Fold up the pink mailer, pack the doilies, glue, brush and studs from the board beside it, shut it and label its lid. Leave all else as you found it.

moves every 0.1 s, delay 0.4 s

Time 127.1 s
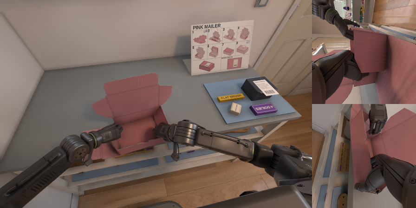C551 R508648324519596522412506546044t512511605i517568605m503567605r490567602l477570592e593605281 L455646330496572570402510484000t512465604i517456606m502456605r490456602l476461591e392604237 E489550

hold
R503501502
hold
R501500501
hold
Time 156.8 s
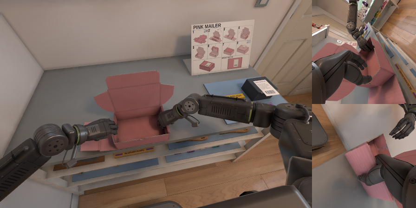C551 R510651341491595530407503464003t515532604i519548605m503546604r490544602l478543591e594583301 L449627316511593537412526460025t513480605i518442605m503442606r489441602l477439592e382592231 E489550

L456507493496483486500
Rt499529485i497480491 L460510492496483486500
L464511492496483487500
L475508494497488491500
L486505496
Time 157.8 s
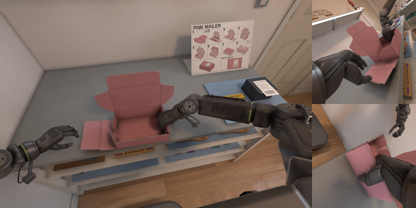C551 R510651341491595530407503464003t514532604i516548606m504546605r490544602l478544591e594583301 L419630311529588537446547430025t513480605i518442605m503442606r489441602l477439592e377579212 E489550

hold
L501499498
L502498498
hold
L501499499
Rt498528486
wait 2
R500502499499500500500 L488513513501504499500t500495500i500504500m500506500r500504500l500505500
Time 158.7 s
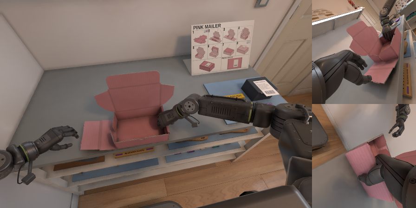C551 R510651341491595530407503464003t514532604i517548606m504546605r490544602l478544591e593583301 L419630311528588537446547430025t513480605i518442605m503442606r489441602l477439592e376579211 E489550

R500504499497501500500 L477527526502509499500
L473537534503511498500i500505500r500504500l500505500
L478541532502511498500t500496499i500502500m500502499r500503500
L489541523t500490497i499505499m500503499e522535535
Rt498529485r500498499 L500539513501504500500t499500500i500501500m500500499e518524525
L512527506m500499500
L519513504t500508501i500495500m500495500r500497500l500497500
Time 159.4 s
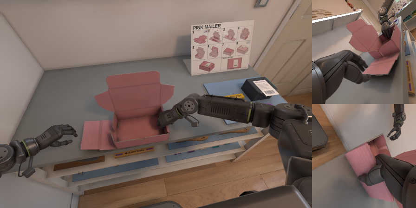C551 R510652341491595529407502464003t514531604i517548605m504546604r490544602l478544591e593584301 L413637317532587536442548435016t513475605i518446605m503447606r489444602l477444592e382592217 E489550

L519500502t500507500i500494500m500494500r500496500l500495500
L516493501t500505500
L514490500i501489502m500496501
L511486499500500500500t500503500i501491501m500497500r500497500l500497500
L513479496501503498500t500508500i501486500m500493500r500492500l500492500
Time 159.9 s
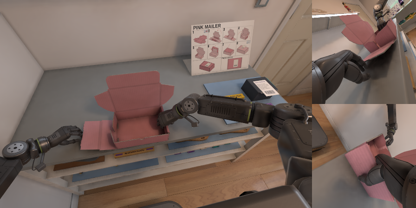C551 R511652341492596528406502465003t513531604i517547605m504546604r490544602l478544591e593584301 L413650324536586535438550440014t513475604i517452603m503446605r489445602l477444592e389603227 E489550

L516471494504505496500t500513500i501481499m500488500r501489501l500488500
L523468497506508493500t500516500i501476498m500484500r501487501l500485499
L530470501508510491500t500515500i501477497m500486500r500486500l500487498
L537475506508512491500i501484497m500491500r500489499
Ri499483492m500494497r500500501 L541479509507513491500m500495500e511512520
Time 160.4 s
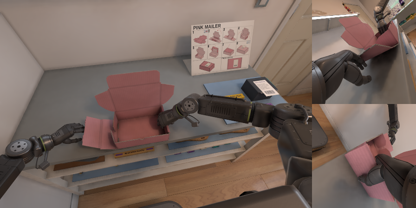C551 R510652341492596528406502465003t513531604i517547605m504546604r490544602l478544591e593584301 L419645324538586535438552441034t512483604i518435605m503438605r489438602l477436592e388601225 E489550

L544484510505515494500i501495499m500498500
L545489510503515496500i501500500
Rt497531484i497484492r500496498 L546496510500516500500i500503501
L546503510498517504500i501505501
L540507509496516509500i501505502
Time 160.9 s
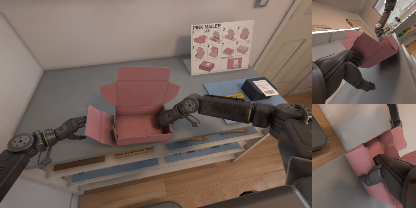C551 R510651341491596528406501465003t514530605i519547605m504545604r490543602l478544591e593584301 L432634325553577537437564456071t512500604i518411603m503421605r490421602l476420590e391604230 E489550

L533509508495514514500i501505501
L527510506494512518500i501503501
Ri502483492 L520510505494510519500i500503501
L513507503496506514500
hold
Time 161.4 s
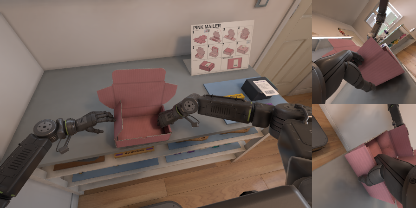C551 R510652341492596528406502465003t512530604i514547604m504545604r489543602l478544591e593584301 L450633329557579523427562471068t512500604i518418605m503421605r490421602l476420590e396606244 E489550

Ri497484493
hold
Lm501499501
Li499500499
L502501499498500504500
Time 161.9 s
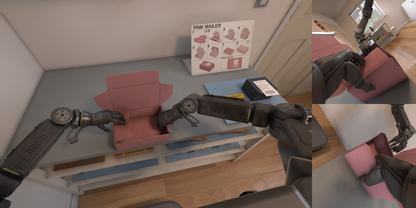C551 R510652341492596528406502465003t513530604i521547605m504546604r489544602l478544591e593584301 L456637330543590512414544476066t512500604i518421606m503422605r490421602l476420590e397603251 E489550

L504504498497501510500
L506506498496502516500
L507508497495502520500m500501500
Rt499531484i493484491m500495497r502495498 L505508498497502521500t500498500i501502500m499500500r500503500l500502501e498487518
L504509498499503521500t501492501i500506501m500502500e499488516
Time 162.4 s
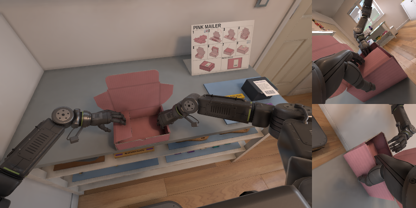C551 R510651341492596528406502465003t513530605i523546605m504545604r489543602l478544591e593584301 L457637330541591511413542476067t512500604i517421605m504421605r490421602l476420590e397603251 E489550

L501512498502504519500t501483500i500510501m500504500r500506500l500505502e500491513
L499514498505505518500t501472497i500515500m500508499r500505500
L496517497507504516500t502468493i500519498m500510499r500505500l501504501
L494520496508502515500t501482496i500514499m500506500r500504500l501503500
L495520496507501511500t500488497i500514498m500509499r500507500l500507500
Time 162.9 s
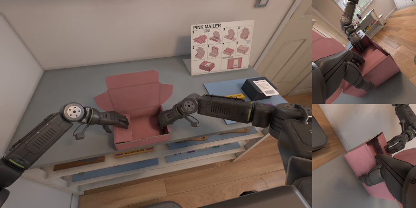C551 R510652341492596528406502465003t512530604i520547605m504546604r490544602l478544591e593584301 L458641329512599507403513478057t513493605i517425605m503422605r490424602l476423591e395598258 E489550

L497517499505503507500t500498500i500507499m500505500r500510500l500509500
Rt501530485i497482492 L498512501t500501500i501500500m500501500r500503500l500503500
L499509502501503501500t500502501i500496501m500496501r500495500l500495500
L499507501t500507502i500498501m500500501r500502500l500502500
Lm500500501r500503500l500501499
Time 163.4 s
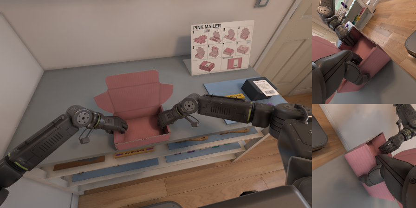C551 R510652341492596528406502465003t512530604i520547605m504546604r490544602l478544591e593584301 L455648329494599515402497482024t513474602i517440604m503434604r490432602l477431592e395598258 E489550

Lt500495499i500506499m500503499r500507500l500507499
Lt501481495i500512498m500505499r500504500
L499499499502500500500t502479494i500513498m500506499
L498498498507500500500t503476489i500517496m500507498
L499498498511501500500t503477490i500517496
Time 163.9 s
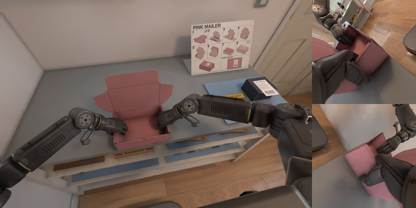C551 R510652341492596528407502465003t512531604i517547605m504546604r490544602l478544591e593584301 L455651329493598517401496485034t513480604i517434605m503433606r490436602l477434592e396599258 E489550

L499497497513501500500t502476489i500520495m500508498r500503500l500503500
L499497497514501499500t502477490
L499497497514501499500i499521495r500504500l500504500
L499498498512501499500t503476489m500506499
Rt503530485m500494498r500494497 L500499498508501500500i499518495m500506499r500503500l500503500
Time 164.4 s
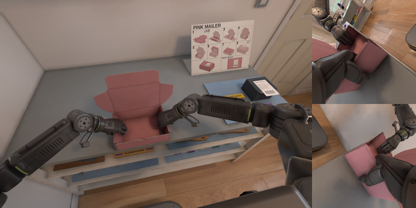C551 R510652341492596528407502465003t512531604i517547605m504546604r490544603l478544591e593584301 L454650329494597525401497485021t514471603i518437605m503438604r490439602l477437591e395599256 E489550

L501499500502500501500
L502501501495499503500t503476488i500516495m500505499r500503500l500503500
L503501501493498504500
L503500501494499503500i499515495r500502500l500502500
Lt504476488i499514495m501503499r500502500l500502500
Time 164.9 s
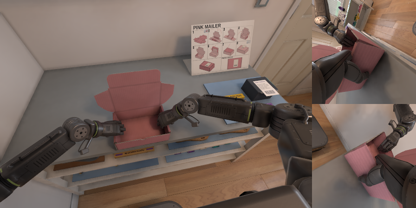C551 R510652341492596528407502465003t512530604i517547605m504546604r489544602l478544591e593584301 L454649329495592540401500486012t513468602i517444605m503444604r490444602l477442591e392599250 E489550

Lt504476488i499513496r500502500l500502500
Lm500503499
hold
R499501499t503529486i500484493r502494497 L503498500t503478489i499511496m500502500
R500495499501504501500t502527487i500486493m500496498 L504492501500500499500t503480491i500509497m500501500
